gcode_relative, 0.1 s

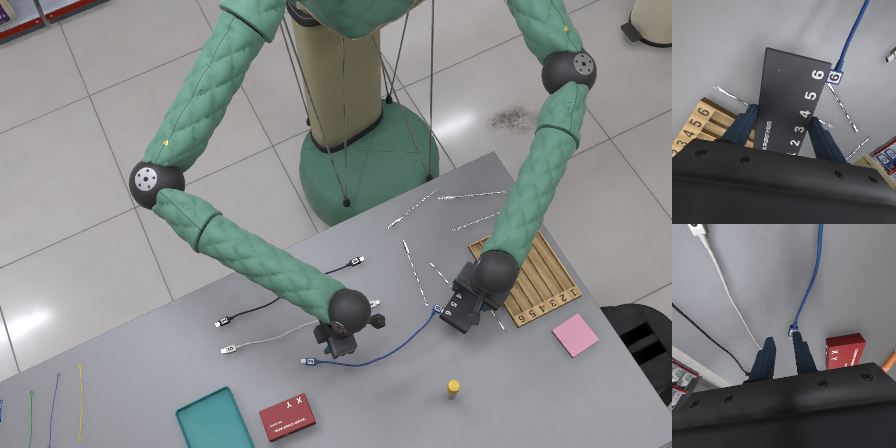R 711 -612 83, -14 -26 -96, 97 -25 -7, 25. L 816 -284 78, -15 -5 -99, -93 -33 16, 70. Camera 1145 -765 1692, -37 19 -91, 57 82 -6

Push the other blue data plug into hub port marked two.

T1 G91 G1 X-1.2 Y-11.1 Z-6.7 A-2.4 B0.0 C-5.7 S24.7
T2 G91 G1 X0.0 Y0.0 Z0.0 A0.0 B0.0 C0.0 S59.6
